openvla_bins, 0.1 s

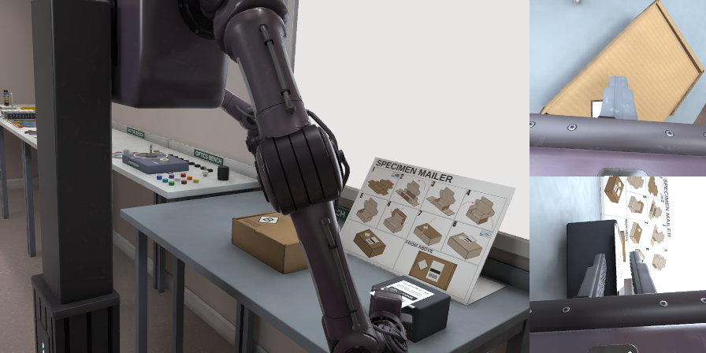R 241 245 937, 29 -13 95, 7 -98 -16, 28. L 59 87 1387, 36 91 -22, -21 -15 -97, 0. Base. Camera 505, 6 -97 -22

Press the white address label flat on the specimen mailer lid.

128 128 129 129 128 127 65 128 128 128 128 128 128 0 128 128 128
